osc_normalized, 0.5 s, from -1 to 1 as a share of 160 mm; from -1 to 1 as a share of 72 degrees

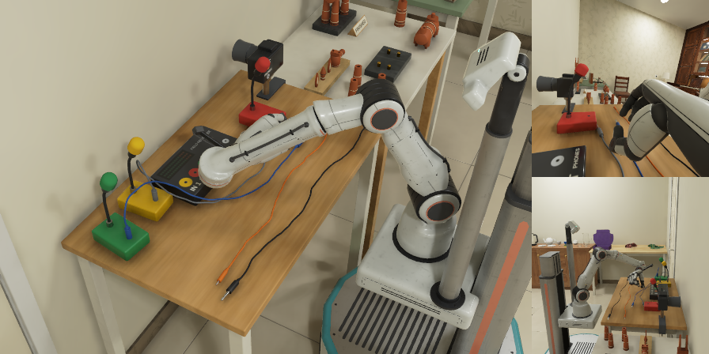R 537 50 98, 24 -67 -70, -50 -71 50, 12, tips 24 43 155, 25 91 157, 9 62 105, -14 57 94, -30 55 85. Base. Camera -146 1281 1266, 35 -64 -69, -88 -48 0

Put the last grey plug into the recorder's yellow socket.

[0.023, -0.312, -0.126, 0.159, -0.172, -0.307, 0.82, 0.000, 0.000, 0.000, 0.000, 0.000, 0.000, 0.000, 0.000, 0.000, 0.000, 0.000, 0.000, 0.000, 0.000, 0.000, 0.000, 0.000, 0.000]
